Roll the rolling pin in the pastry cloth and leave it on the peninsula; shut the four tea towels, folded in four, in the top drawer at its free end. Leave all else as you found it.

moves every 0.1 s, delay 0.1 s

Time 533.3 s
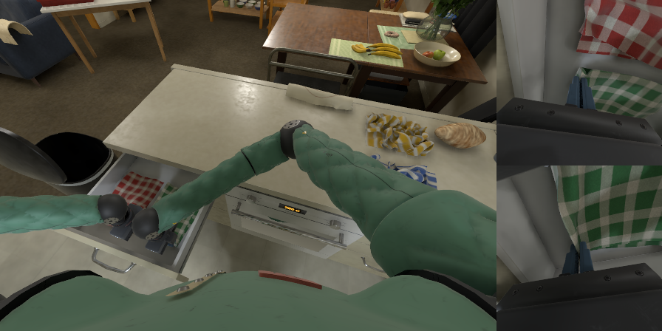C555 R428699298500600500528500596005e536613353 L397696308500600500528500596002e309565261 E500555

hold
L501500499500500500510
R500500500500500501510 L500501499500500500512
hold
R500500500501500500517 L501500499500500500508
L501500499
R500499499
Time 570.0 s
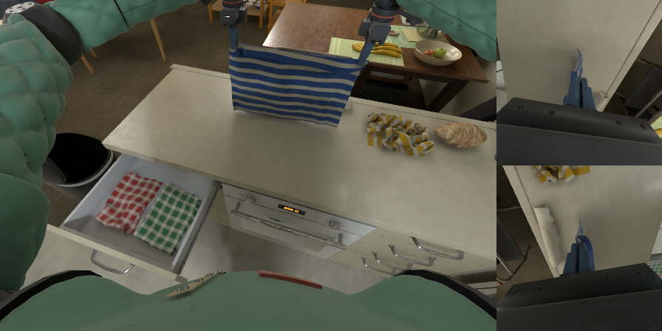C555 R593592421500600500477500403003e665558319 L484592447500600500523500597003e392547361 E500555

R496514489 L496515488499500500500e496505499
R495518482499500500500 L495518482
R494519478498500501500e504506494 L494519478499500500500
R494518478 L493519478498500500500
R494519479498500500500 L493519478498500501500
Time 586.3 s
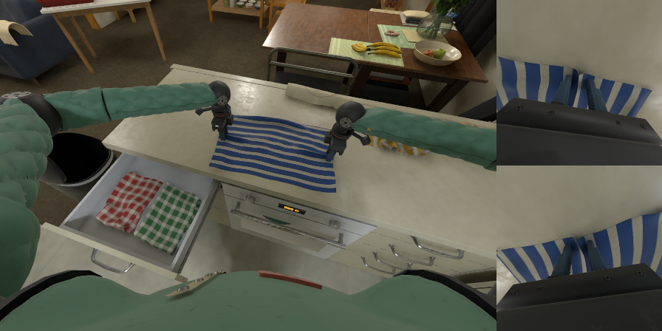C555 R580665377500600500474500403030e675583299 L471665404500600500522500598029e364584342 E500555

hold
hold
hold
R500503499500500500493 L499502499500500500492
hold
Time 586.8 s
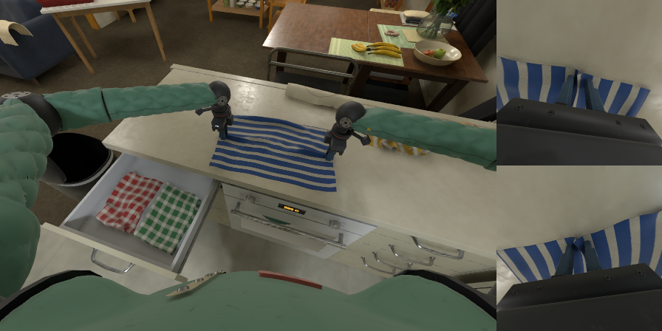C555 R580665377500600500474500403015e675583299 L471665404500600500522500598014e364584342 E500555

R499502498 L499503499
hold
R499502499500500500494 L499503498500500500494
hold
R500503499
hold
R499502498500500500495 L499503498500500500495
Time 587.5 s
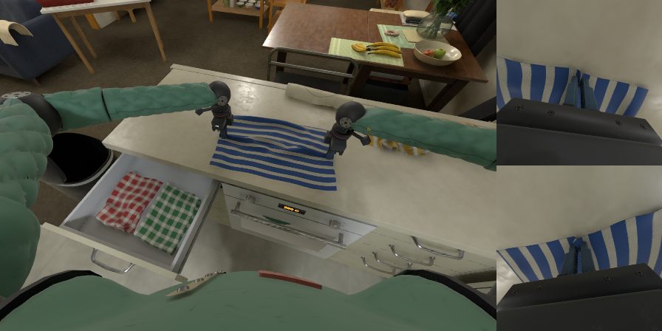C555 R580665377500600500474500403009e675583299 L471665404500600501522500598008e364584342 E500555

hold
hold
R500503499
hold
R499502499500500500490
hold
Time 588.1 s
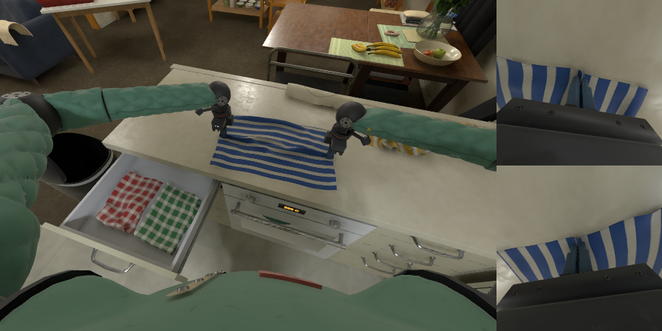C555 R580665377500600500474500403003e675583299 L471665404500600501522499598003e364584342 E500555

hold
R500501499 L499502499
R500500499 L499501499
hold
R499499498 L499500499
R499497498 L499499499
R499497499 L499498499
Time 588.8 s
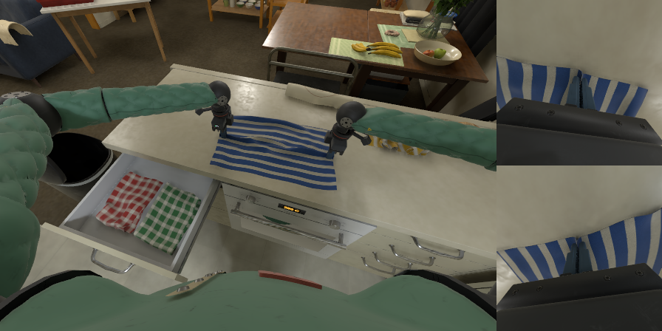C555 R581665376500600500474500403003e675583298 L471665404500600500522500598003e364584341 E500555

R499497499 L499497498
R499497499 L499497499
R499497499 L499498499
R499498499 L499498499
hold
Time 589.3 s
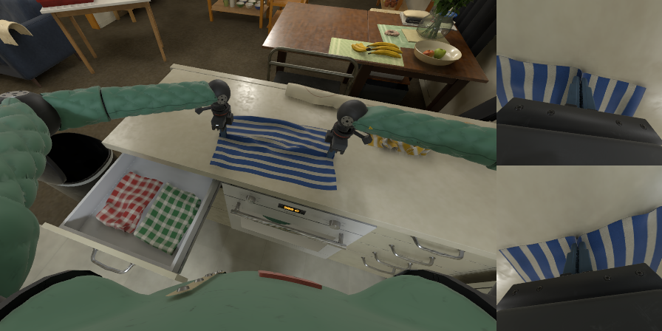C555 R580663376500600500474500403003e675583298 L471663404500600500522500598003e364583341 E500555

hold
hold
R499494498 L499495498500501500500
R498489497500499500500 L499489497
R498486496 L498486496500501500500
R498486496500499499500 L498486495499501500500
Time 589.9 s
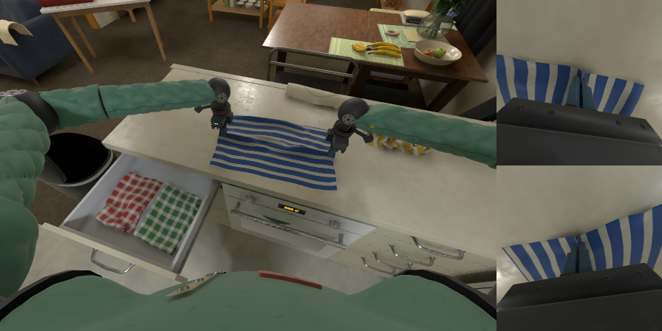C555 R580661376500600500475500403003e676582297 L471661403500600501523500597003e363582341 E500555

R497482494500499499500 L497482493
R496479491 L496480491
R496476489 L495478490
R496477489 L496477489e492486498
R495477490 L496476490
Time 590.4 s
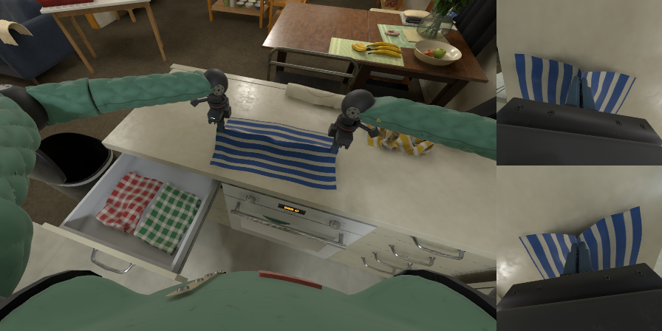C555 R579651373500600500476500403003e678578296 L470651400500600500524500597003e360578340 E500555

R496476490 L496476490
R496477490 L496478489
R496477489 L496477490
R495477489 L495477490
R495477490 L495478489
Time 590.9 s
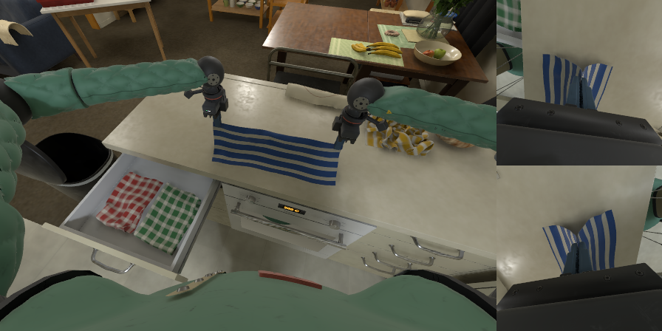C555 R578638368500600500476500403003e679574295 L468638395500600500524500597003e356571339 E500555

R495480487 L495480487
R495484485e502493499 L495484485
R495486484e502492499 L494486485
R495486485 L494487485
R495487484 L495487484
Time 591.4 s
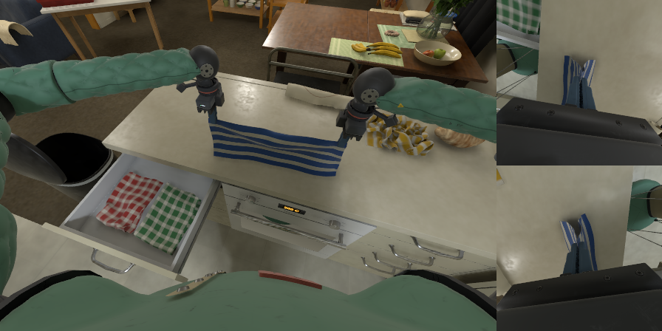C555 R575628361500600500476500403003e681570293 L466629389500600500524500597003e352567336 E500555

R494487484 L495487484
R494486484 L495486484
R494485484 L494486484
R495486484 L494486484
R495487486 L495487485e494491496
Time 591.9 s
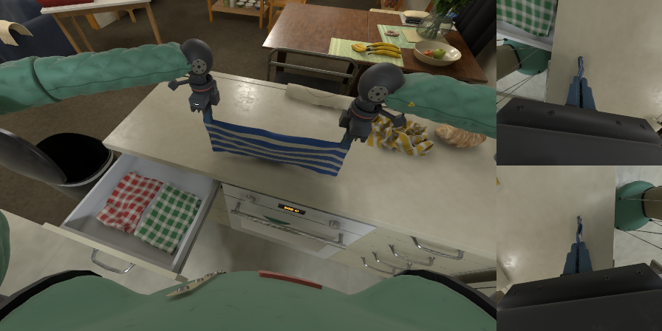C555 R573620353500600500476500403003e682568291 L463621380500600500524500597003e347564332 E500555

R497492490 L497492490
hold
hold
R499501500
hold
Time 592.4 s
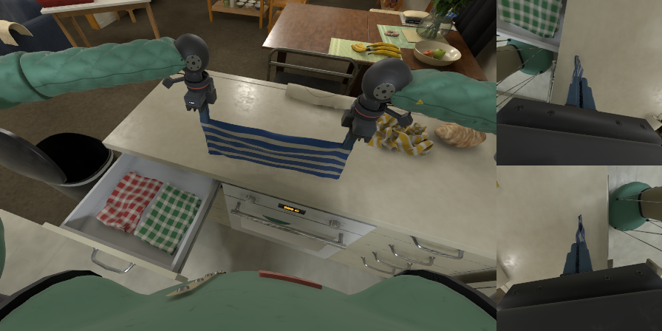C555 R572617350500600500476500403003e683567291 L463617377500600499524501597003e346562331 E500555

hold
L499500498
L499500498
hold
hold
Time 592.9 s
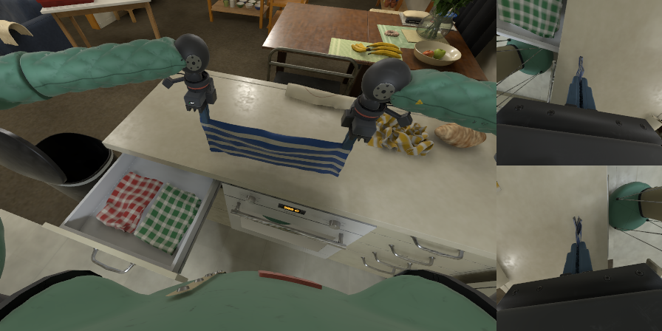C555 R572617350500600500476500403003e683567291 L463617377500600500524500597003e345562331 E500555

hold
hold
hold
hold
hold
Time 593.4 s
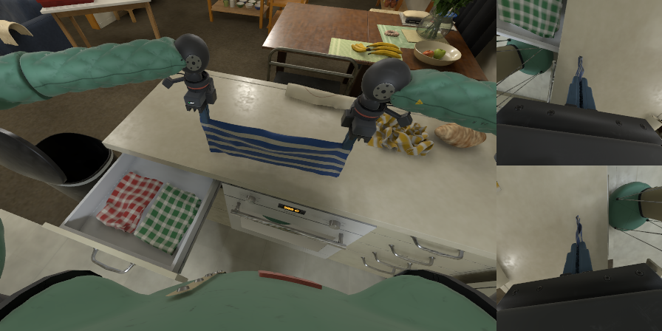C555 R572617350500600500476500403003e683567291 L463617377500600500524500597003e345562331 E500555

hold
hold
R499504495 L498504495
R498507491 L498507491
R497509488 L498509488501501499500
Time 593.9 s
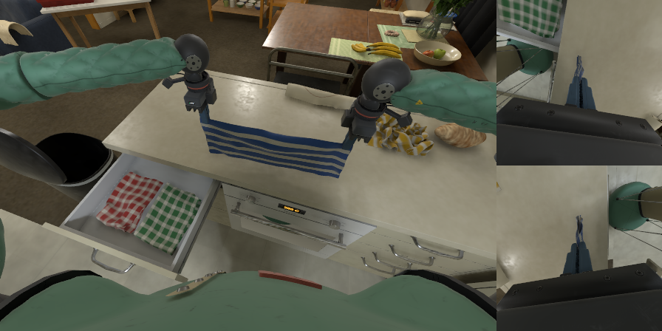C555 R572618349500600500476500403003e683567291 L462618376500600500524500597003e345562331 E500555

R497508488 L498509488
R498508489501500501500 L497509489
R498509490 L497509491
R499510495 L498510496
R500510501 L500511501
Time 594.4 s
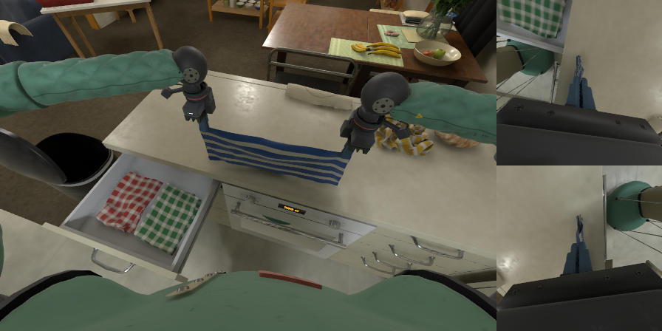C555 R571622344500600501476501403003e684568288 L462622371501600500525499597003e343564329 E500555

R500510505 L501511504
R500511505 L501511504
R501511504 L501511504
R501511504 L501511505500500500500
R502512508498500500500 L502513509498500501500
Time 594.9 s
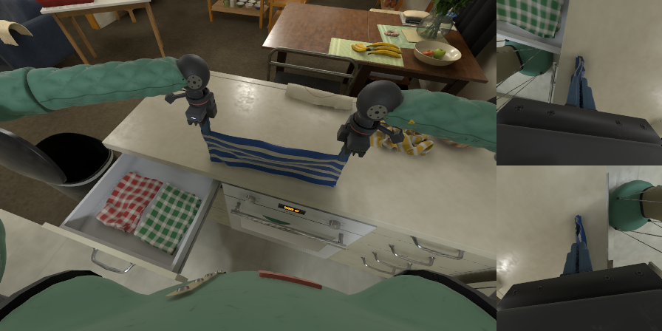C555 R572628346500600500476500403003e683570288 L462628373500600500525500597003e344567329 E500555

R503515513495500501500 L503515513496500501500
R504517517494500502500e494504511 L504517516494500501500
R504516516494500502500 L504516516494500501500
R504515516494500501500 L504516515494500502500
R503516515494500501500 L503516515495500502500
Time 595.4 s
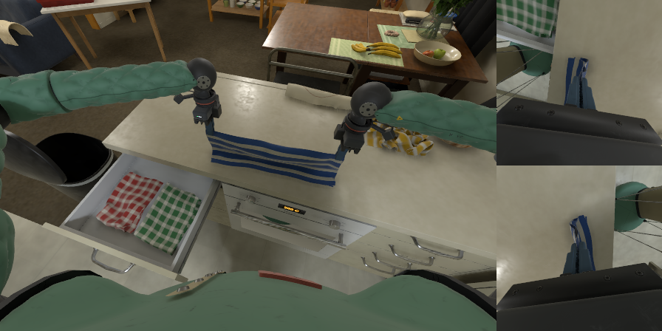C555 R574635353498600492476492403003e681572291 L464635380499600492524508597003e350571334 E500555

R503516515495500501500 L504516515495500502500e517505513
R503516515495500502500 L504516515495500501500e518504513
R504516515495500502500 L504516515494500501500
R504516515494500501500 L503516515494500502500
R504516515494500501500 L504516516494500502500
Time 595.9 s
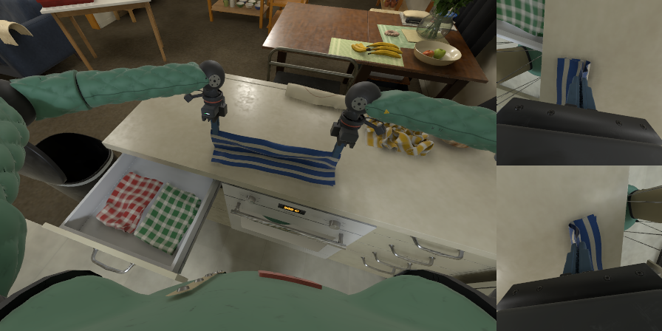C555 R576645363495598481476480405003e677577297 L467645390496598480524520595003e360575341 E500555

R503515516494500502500 L504516516495500501500
R503515516495500502500 L503516515495500501500
R503515515494500501500 L503516515494500502500
R503513513493500501500 L504514514493500502500
R503512513491500502500 L503512513491500502500
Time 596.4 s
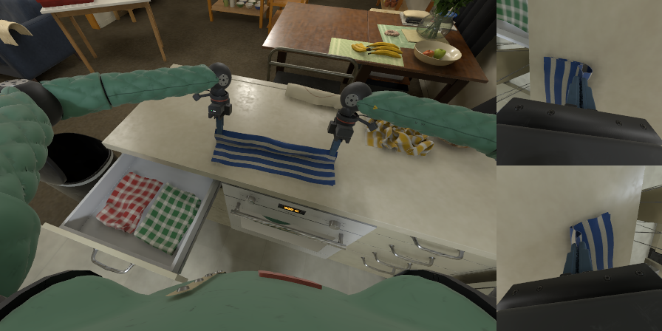C555 R578652371492595471477470408003e674581302 L469652398493595471523530592002e368578346 E500555

R502511513490500503500 L503511512490500503500
R503511512490499503500 L503511512490500503500
R503511512490499503500 L503511512490500503500
R503511512490500502500 L502511512490500503500
R502511513490500502500 L503511512490500503500
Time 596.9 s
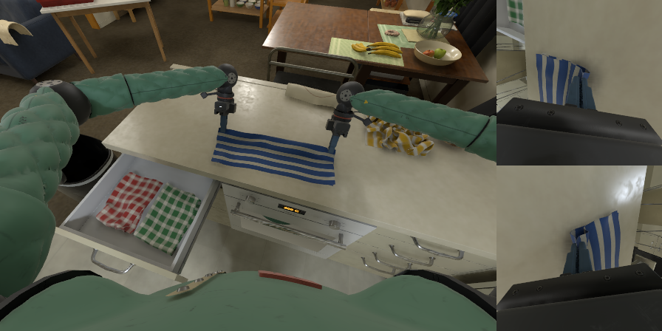C555 R580658378488588454479453414003e667586309 L471658405489588454521547586003e381582351 E500555

R502510512490500502500 L503511512491500502500e533506512
R501506507 L502507507494500501500
R500502501498500500500
hold
hold
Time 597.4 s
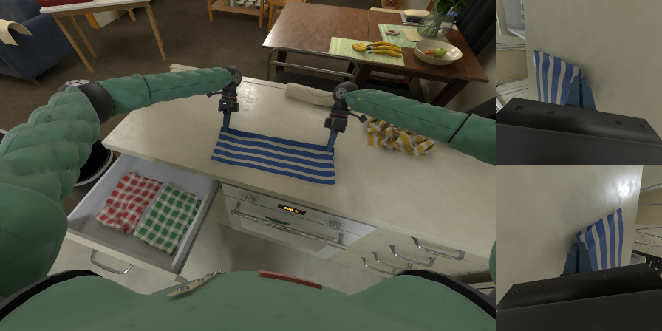C555 R581662382486581443481441421003e662589314 L472662409487581443520559579003e391585355 E500555

hold
R499501500500500500510 L499501500500500501510
R499501499500500500511 L498501500500500501511
hold
R499500498500500500515 L498500498500500500516
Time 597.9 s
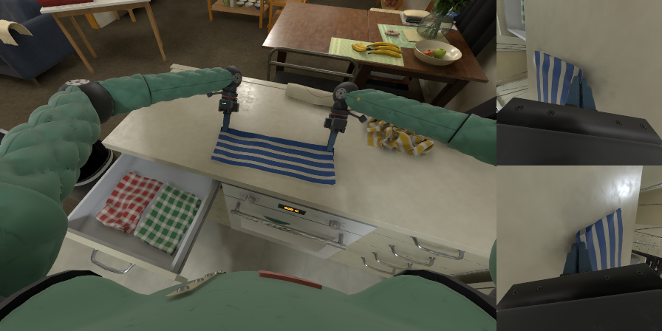C555 R581662382486581443481442421005e662589314 L472662409486581443519559579004e392584355 E500555

hold
R500499499500500500504 L499500499501500500503
R501493504501500500500 L500495504502500500500
R502487509503500499503e498492507 L501488509504500499503
R502484512505500499500 L502484512505500499500
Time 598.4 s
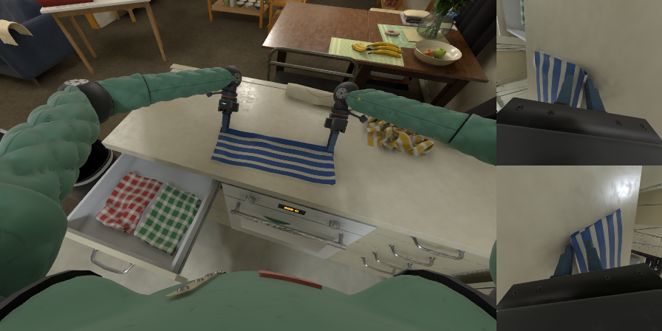C555 R581660383486582444481442421027e662588315 L472660411486582445519557580027e391583356 E500555

R502484512505500499503 L502484512505500499504
R502484511505500498500 L503484511504500499500
R502485511504500498500 L503485511504500499500
R501490507503500499500 L501491506503500499500
hold
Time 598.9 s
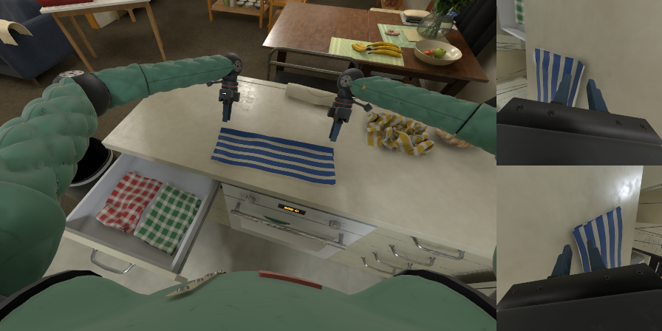C555 R583652390488586451479449416030e663583316 L473652417487586451520550584030e392579357 E500555

L499500499
hold
L499500499
hold
R495500496502496501506 L502500497501504499505
R487499490504490502500 L508499495503510496500
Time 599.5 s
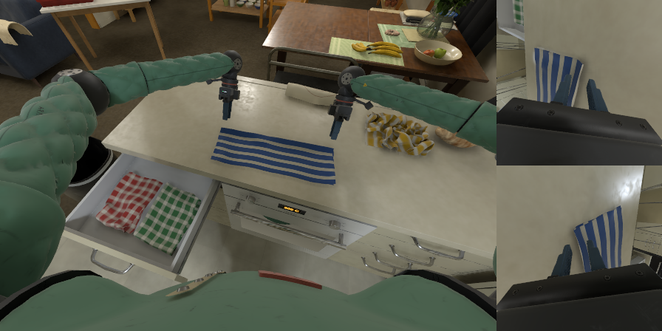C555 R583652390488587452480450416030e663583316 L473652417487587452521550584030e392579357 E500555

R482498486506485502506 L512498493505515494511e505495503
R480497485507482502500 L513497493505517494500
R480497485507482503506 L513497493505517494505
R479498485507483503500 L514499493505516494500
R479498485507483503505 L514498493505516494506
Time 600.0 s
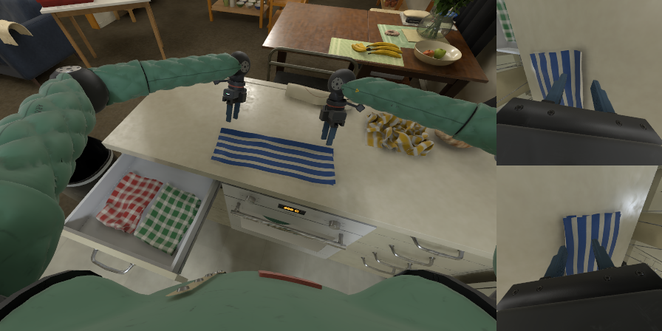C555 R574651383496591459507460409047e663584316 L480651414484592463548540578046e392577357 E500555

R479497486507483503500 L514498493505516494500
R479497485507482503506 L514498493505517494505
R479497485507482503500 L514498493505517494500
R478498486507483503505 L514497493505516494506
R479498486507483503500 L513497493504516494500e501497501
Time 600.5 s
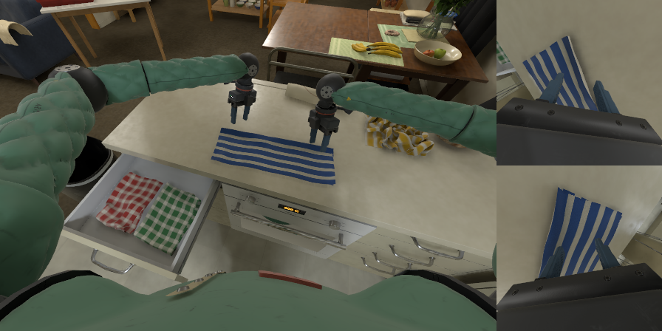C555 R564649376502596471538473412063e662584317 L488650412485596476573527563064e391576357 E500555

R478497486507482503506 L514497493504517493505e503498502
R479497486507483503500 L515498493505516494500e502499501
R479497486507483503505 L515498493505516494506e503501501
R479498485507483503500 L515497492505516494500e500499500
R479497486507483503506 L514497492505516494505
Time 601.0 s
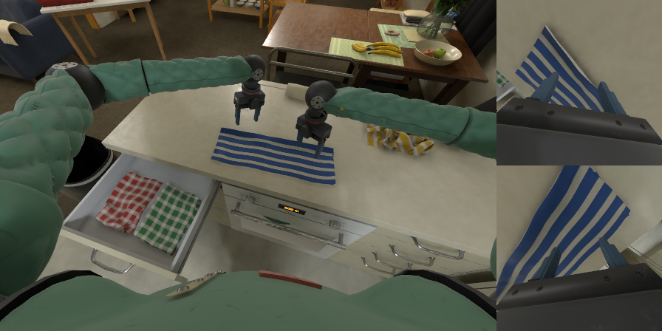C555 R552648368504599487568488428074e661585318 L497648408491599490592512537074e391575357 E500555

R478497486507483503500 L514497493505516494500
R478497486507483503505 L515498493505517494506
R478497486507483503500 L515497493505517494500
R475499490505484503500e490501511 L519499491503515495500
R471503496502485502500 L525503488501514497500
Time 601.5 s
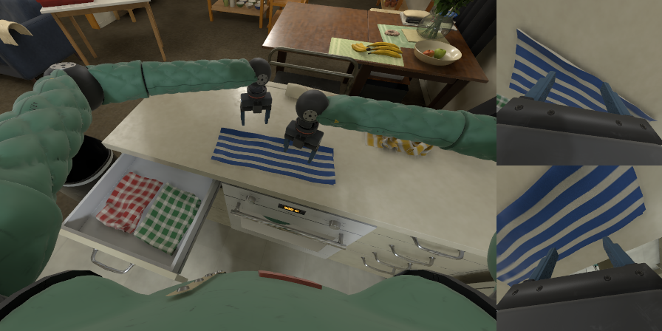C555 R540646362500600499587499451085e658586321 L506646405499600500600501509085e391575358 E500555

R468506502501486500500 L530506486501514499500
R466507504500486500500 L531507486500513500500
R466506503500486500500 L532506485500513500500
R467506502500487500500 L531506485500513499500e527502507
R473504501500490500500 L525504486500511499500
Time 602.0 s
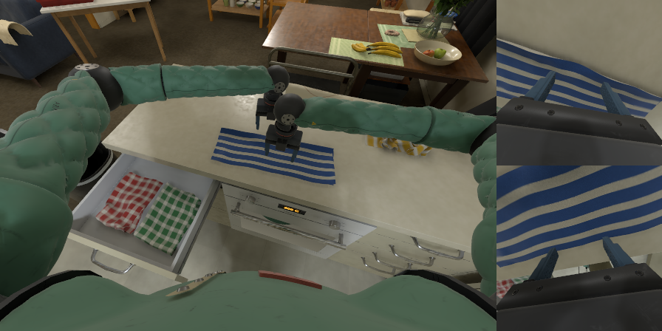C555 R525649363500600499596500473085e648589330 L521649399500600500599500487085e401577360 E500555

R486502500 L511502493
R496501499501499500500
L499500499500500500500
hold
R500505500 L499505499
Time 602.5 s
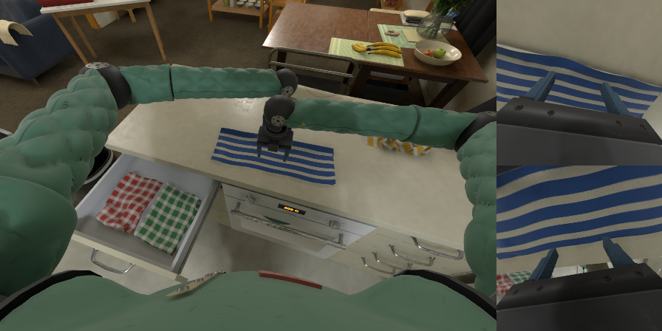C555 R520650364500600500598500479085e642590335 L526650396500600500598500479085e406577362 E500555

R500514500 L499514499501501500500
R499521500500501500500 L499521498
R499524500 L499523498500501500500
R499520501 L499519498500501500500
R499515499 L499515498
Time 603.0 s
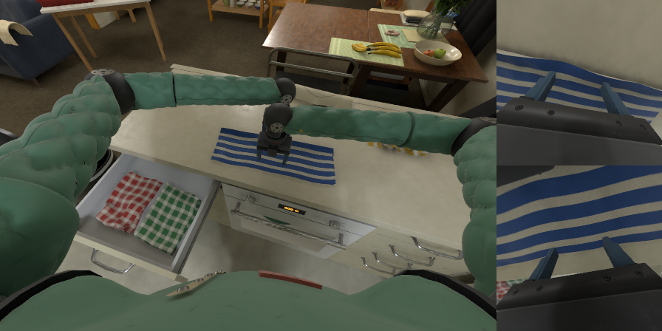C555 R520658364500600500598500478085e641593334 L526658396500600500598500478085e407581361 E500555

R499511499 L499511498
R499510499 L499510499
R499508499 L499508499
R499504499
hold
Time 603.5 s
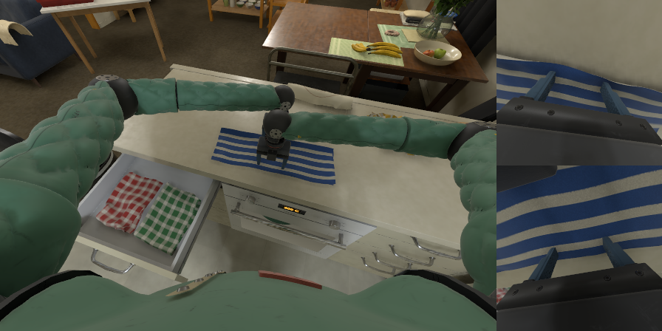C555 R520664364500600500598500478085e641596333 L526664396500600500597500478085e408584360 E500555

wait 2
R499502499 L499501499
R499503499 L499503499
R499503499 L499504499
R499503499 L499503499
R499503499 L499503499
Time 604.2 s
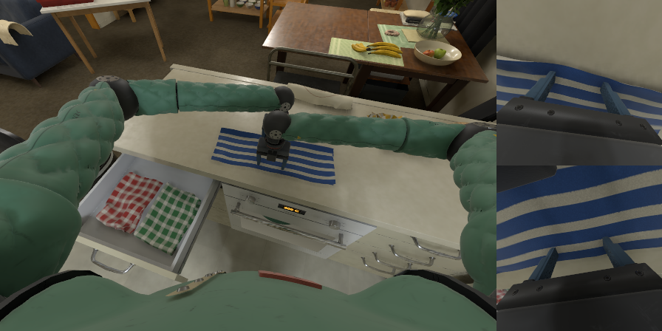C555 R520665364500600500598500478085e641597333 L526665396500600500597500478085e408585360 E500555

R499503499 L499503499
R499504499 L499504499
R499504499500500500490 L499504499500500500490
R499504499500500500490
R499503499500500500490
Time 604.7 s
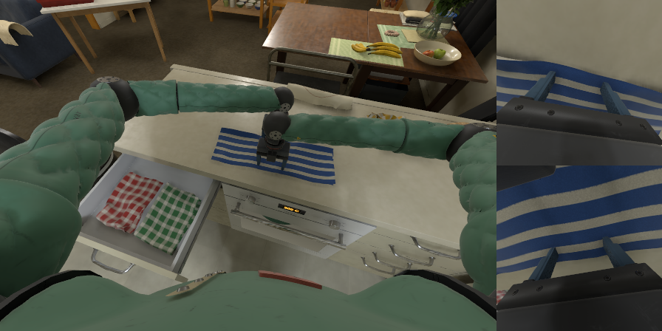C555 R520665365500600500598500478082e641597333 L526665397500600500597500478085e408585361 E500555

hold
R499503499500500500492 L499503499500500500492
hold
R500503499500500500492 L499503498500500500490
hold
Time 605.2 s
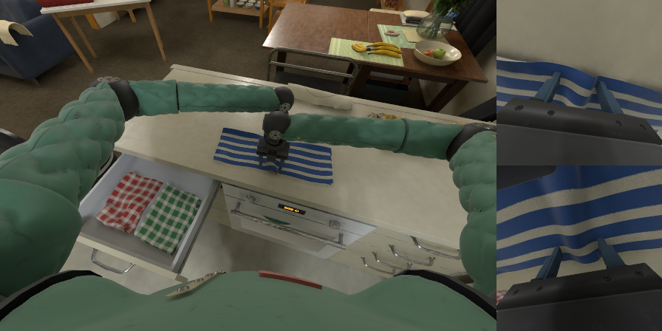C555 R520665365500600500598500478060e641597333 L526665397500600500597500478058e408585361 E500555

hold
hold
R499503499501500500490 L499503499500500500492
R499503499501500500490
hold
hold
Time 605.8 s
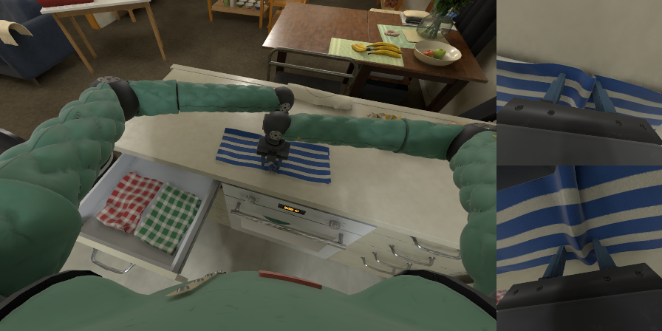C555 R520665365500600500598500478050e641597333 L526665397500600500597500478050e408585361 E500555

R499503498500500500492 L499503498500500500491
hold
hold
hold
R499503499500500500490 L499503499500500500492
R499503499500500500490
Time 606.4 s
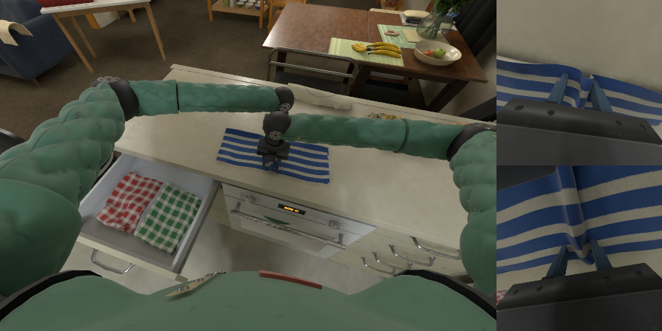C555 R520665365500600500598500478042e641597333 L526665396500600500597500478042e408585360 E500555

hold
hold
R499503499500500500492 L499503499500500500490
hold
R499503498500500500490 L498504499501500500490
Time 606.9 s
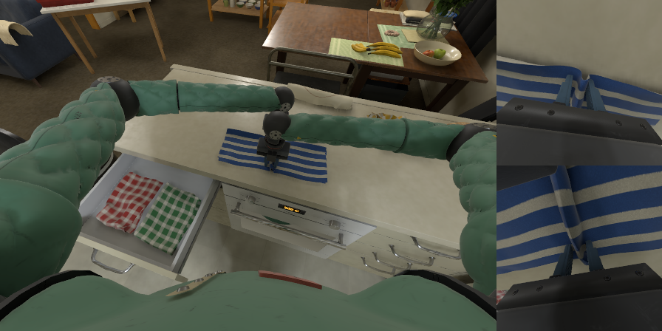C555 R520665365500600500598500478025e641597333 L526665397500600500597500477025e408585361 E500555

R499503498500500500490 L498503499501500500490
R499503498500500500493 L499503498500500500493
hold
R499503499500500500495 L499503499500500500495
R499503499500500500495 L499503499500500500495
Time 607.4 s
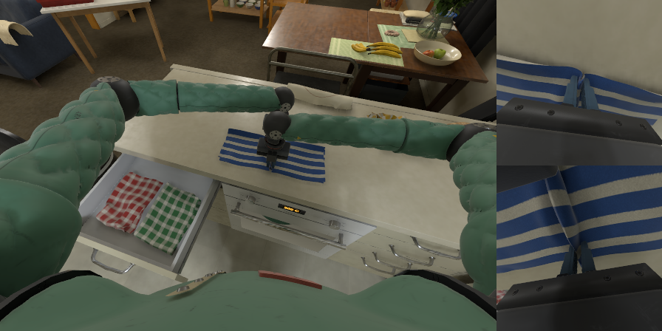C555 R520665365500600500598500478005e641597333 L526665396500600500597500477004e408585361 E500555

hold
hold
L498504499
L498503499500500500490
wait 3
L499504499
hold
hold
R499503498 L498502499
R499502498 L498501499
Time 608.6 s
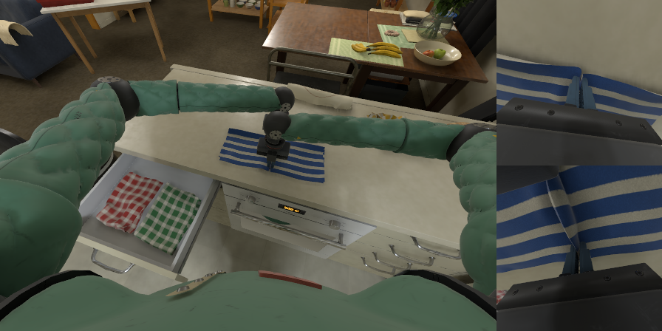C555 R520665365500600500598500478005e641597333 L526665396500600500597500477004e408585361 E500555

R499501498 L499500499
R499500498 L499499499
R499499498 L499498499
R499498498 L499497499
R499498499 L499497499
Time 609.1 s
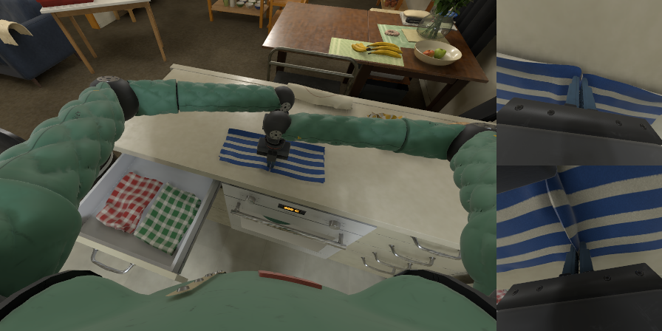C555 R520665364499600500598501478005e641597333 L526664396500600500597500477004e408585360 E500555

R499498499 L499497500
R499498499 L499498500
R499498499 L499498500
R499499498
L499499499
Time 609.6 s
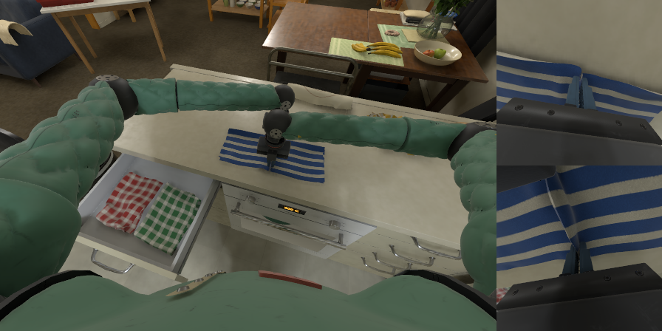C555 R520663364499600500598501478004e641596333 L526663396500600500597500477004e408584360 E500555

hold
hold
hold
R499493499 L499493499
R499485499 L499486499
R499480499 L499481499
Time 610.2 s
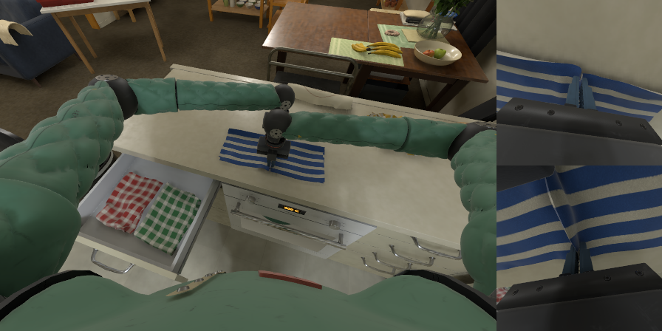C555 R520662364499600500598501478004e641596333 L526662396500600500597500477004e407584360 E500555

R499480498 L499482499
R499481498 L499482499
R499484498 L499484499
R499490499 L499490499
hold
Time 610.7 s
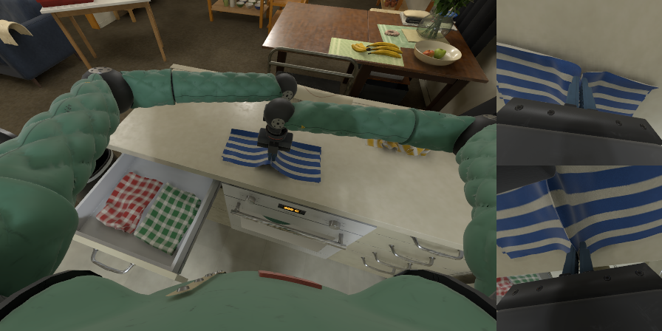C555 R520652364499600500598501478004e642592334 L526652396500600500597500477004e406579361 E500555

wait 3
L499500499
hold
hold
R499491499 L499490499
R499481499 L499480499
R499476498 L499476499
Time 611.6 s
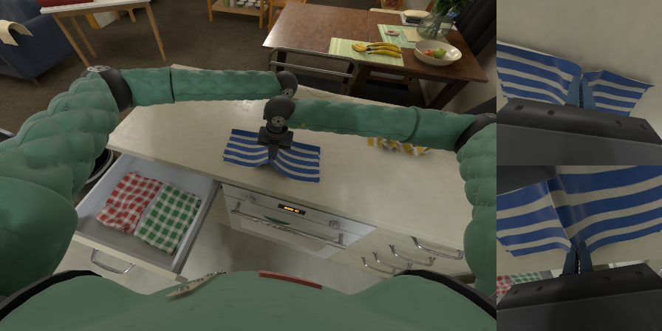C555 R520650364499600500598501478004e642591334 L526650396500600500597500477004e406578361 E500555

R499477498 L499478499e500486503
R499477499 L499476499
R499477499 L499475500
R499477499500500499500 L499477499
R498477499 L499477499
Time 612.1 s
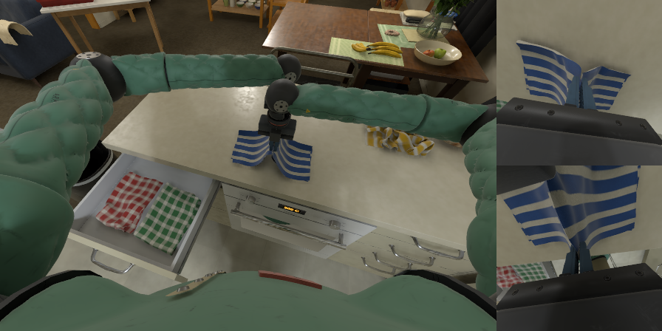C555 R520637364499600500598501478004e643585336 L526637396500600500597500477004e405571363 E500555

R498476499 L499477499
R499476499 L499476499500500499500
R499476499 L499476499
R499477498 L499476499
R499477498 L499477498
